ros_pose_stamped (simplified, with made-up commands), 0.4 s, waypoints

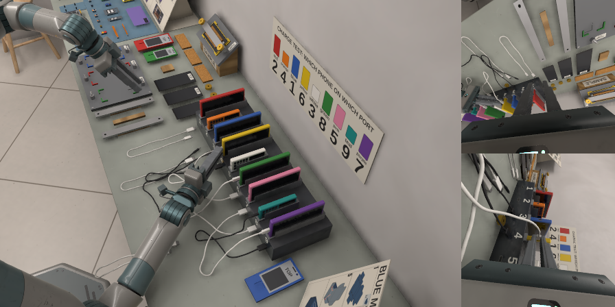R 750 30 109, 76 64 0, 0 0 100, 11. L 587 328 210, 51 -14 -85, 26 97 0, 26. Base. Camera 435 -801 1122, 26 60 -75, 92 -40 0
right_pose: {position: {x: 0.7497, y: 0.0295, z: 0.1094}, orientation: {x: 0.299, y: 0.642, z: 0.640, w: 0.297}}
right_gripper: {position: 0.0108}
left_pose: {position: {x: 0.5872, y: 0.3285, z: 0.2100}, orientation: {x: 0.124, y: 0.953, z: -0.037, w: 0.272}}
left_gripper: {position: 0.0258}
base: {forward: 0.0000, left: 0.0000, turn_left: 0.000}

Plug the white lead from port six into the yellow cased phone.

right_pose: {position: {x: 0.7500, y: 0.0298, z: 0.1102}, orientation: {x: 0.294, y: 0.645, z: 0.642, w: 0.293}}
right_gripper: {position: 0.0218}
left_pose: {position: {x: 0.5871, y: 0.3284, z: 0.2101}, orientation: {x: 0.117, y: 0.954, z: -0.034, w: 0.272}}
base: {forward: -0.0004, left: 0.0003, turn_left: 0.000}
